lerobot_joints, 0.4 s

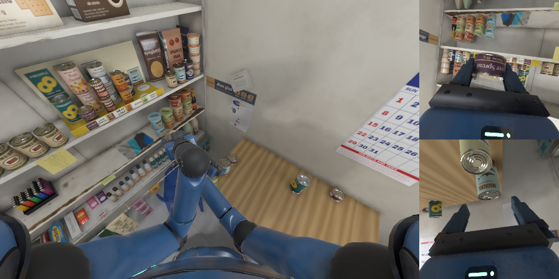R joints -39 16 80 -48 -89 80, 558 -43 160, 54 -52 -66, 69 72 0, 94. L joints -39 18 143 -61 -109 19, 476 135 491, 77 44 -47, -50 87 0, 64. Torso joints 800. Base. Head 0 49. Camera 109 1 903, 66 0 -75, 0 -100 0
{"right_j1.pos": -38.8, "right_j2.pos": 16.5, "right_j3.pos": 80.5, "right_j4.pos": -47.9, "right_j5.pos": -89.0, "right_j6.pos": 79.9, "right_grip.pos": 100, "left_j1.pos": -38.5, "left_j2.pos": 17.7, "left_j3.pos": 142.6, "left_j4.pos": -60.6, "left_j5.pos": -109.3, "left_j6.pos": 19.5, "left_grip.pos": 68, "t1.pos": 800.1, "forward.pos": 0.0, "left.pos": 0.0, "turn_left.pos": 0.0, "pan.pos": 0.0, "tilt.pos": 48.8}

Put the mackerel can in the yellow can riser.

{"right_j1.pos": -36.7, "right_j2.pos": 17.7, "right_j3.pos": 66.2, "right_j4.pos": -59.2, "right_j5.pos": -77.9, "right_j6.pos": 89.6, "right_grip.pos": 100, "left_j1.pos": -38.5, "left_j2.pos": 17.7, "left_j3.pos": 142.6, "left_j4.pos": -60.6, "left_j5.pos": -109.3, "left_j6.pos": 19.5, "left_grip.pos": 58, "t1.pos": 800.1, "forward.pos": 0.0, "left.pos": 0.2, "turn_left.pos": 0.0, "pan.pos": 0.1, "tilt.pos": 48.8}
